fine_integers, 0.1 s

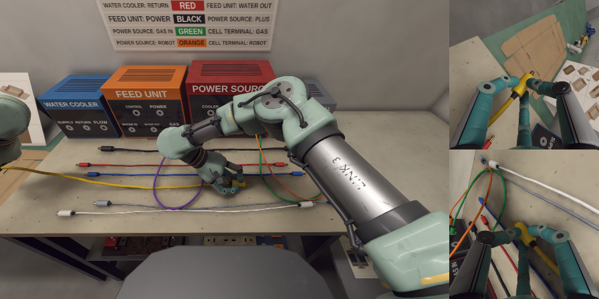R 460 -36 30, 1 -69 -72, 0 72 -69, 16, tips 0 -14 144, 16 7 146, -15 7 146. L 441 647 130, -1 72 -70, 0 70 72, 16, tips 0 13 144, 15 -9 146, -15 -9 146. Base. Head 0 45. Camera 108 4 528, 71 0 -71, 0 -100 0
45962,-3596,2974,-105,29083,-11677,1591,0,-1387,14437,1552,697,14596,-1549,695,14585,44054,64674,12957,130,-28844,-12203,1588,0,1272,14434,1519,-883,14572,-1534,-850,14572,0,0,0,-12,7796

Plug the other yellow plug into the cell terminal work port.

45949,-3401,3767,-89,28848,-12189,141,0,-734,14138,-198,-2,13646,147,-5,13686,44021,64665,12970,131,-28851,-12192,73,0,1327,14472,-456,-538,13571,385,-521,13575,12,-1,1,-11,7793
